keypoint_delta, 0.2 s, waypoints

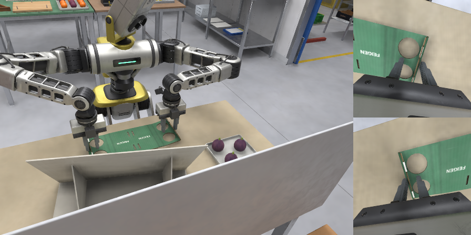R -261 687 699, 1 100 1, 91 -1 42, 24. L 20 689 831, 0 100 0, 91 0 42, 43. Base. Camera 712, 4 61 79, 100 -7 0

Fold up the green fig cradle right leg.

R470476486531505514538489517 L521496510479507490468489485 B500500500
